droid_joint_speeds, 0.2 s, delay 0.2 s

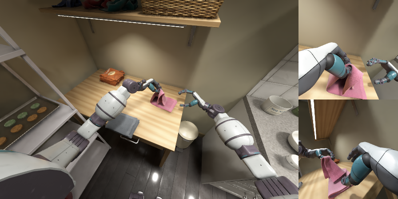R joints 40 35 -33 77 140 -45 -49, 732 -124 914, -2 93 -37, 82 23 52, 76, tips 21 10 153, 30 107 155, 5 106 154. L joints 39 30 -26 102 53 -50 46, 737 58 964, 4 -76 -64, -100 -2 -4, 0, tips 23 -50 151, 30 -71 154, 6 -70 153. Torso joints 531. Base. Head 12 48. Camera 152 16 1506, 65 14 -74, 21 -98 0

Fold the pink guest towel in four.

[0.00, 0.00, 0.00, 0.00, 0.00, 0.00, 0.00, 0.29, -0.004, -0.008, 0.000, 0.000, 0.012, 0.000, -0.002, 0.009, 0.000, 0.00, 0.00, 0.01, 0.00, -0.01, -0.01, 0.04, 1.00, 0.000, 0.000, 0.000, 0.000, 0.000, 0.000, 0.000, 0.000, 0.000, 0.000, 0.000, 0.000, 0.00, 0.00, 0.00]
